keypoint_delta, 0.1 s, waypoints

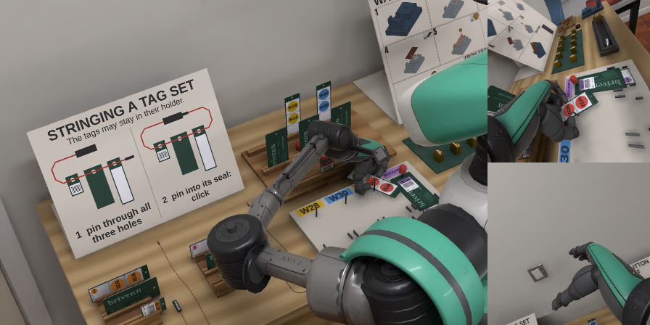R 186 671 1221, -92 34 21, 10 -31 94, 96, tips 15 -12 123, 21 106 124, 4 106 125, -13 107 122, -28 104 102. L 199 1135 1113, 11 99 -10, -64 0 -77, 19, tips 17 -23 106, 17 -69 108, 6 -44 68, -9 -40 60, -21 -40 54. Camera 1995, -5 69 73, 100 7 0

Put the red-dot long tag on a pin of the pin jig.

R500500501 L501490501509500511490499488t500498499i501505499m500500498r499499499l500500499
